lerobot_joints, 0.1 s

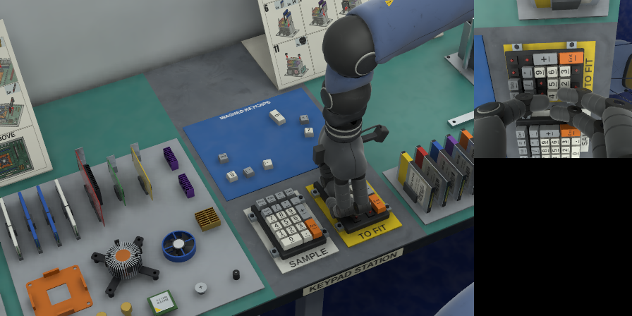R joints 106 19 -111 118 -70 5 7, 610 15 886, 0 -1 -100, -100 -2 0, 5, tips 0 -17 160, 15 15 160, -15 6 159. Torso joints 655. Camera -237 438 1964, 67 -19 -72, -31 -95 -3
{"j1.pos": 105.5, "j2.pos": 18.8, "j3.pos": -111.0, "j4.pos": 118.2, "j5.pos": -69.7, "j6.pos": 5.4, "j7.pos": 6.6, "grip.pos": 3, "thumb_x.pos": 0.0, "thumb_y.pos": -16.8, "thumb_z.pos": 159.7, "index_x.pos": 15.2, "index_y.pos": 15.1, "index_z.pos": 159.8, "middle_x.pos": -15.2, "middle_y.pos": 6.1, "middle_z.pos": 158.7, "t1.pos": 654.7}

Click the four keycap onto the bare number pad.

{"j1.pos": 105.6, "j2.pos": 18.7, "j3.pos": -110.9, "j4.pos": 118.3, "j5.pos": -69.7, "j6.pos": 5.3, "j7.pos": 6.7, "grip.pos": 7, "thumb_x.pos": 0.0, "thumb_y.pos": -20.3, "thumb_z.pos": 159.7, "index_x.pos": 15.2, "index_y.pos": 18.0, "index_z.pos": 159.8, "middle_x.pos": -15.2, "middle_y.pos": 9.7, "middle_z.pos": 158.7, "t1.pos": 654.6}
